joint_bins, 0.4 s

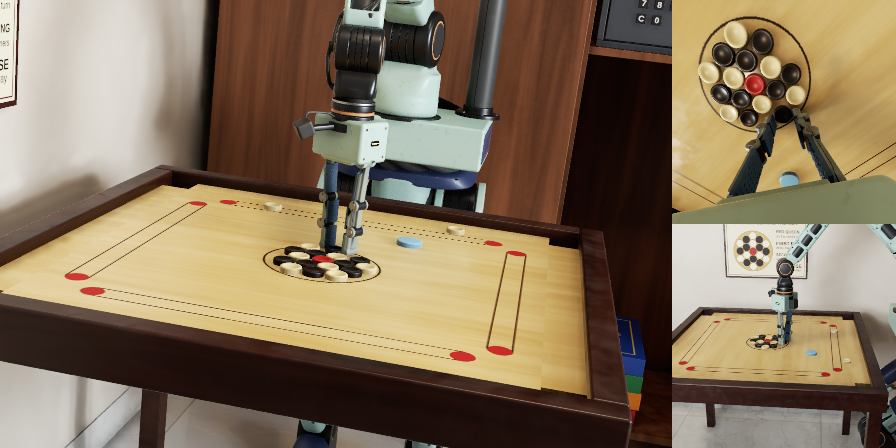R joints 9 38 11 105 -11 38 38, 513 -4 25, 0 0 -100, -49 -87 0, 31. Torso joints 204. Base. Camera 1981 273 428, -95 -18 -25, -22 97 11

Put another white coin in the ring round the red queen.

128 128 128 129 128 127 128 75 128 128 128 128
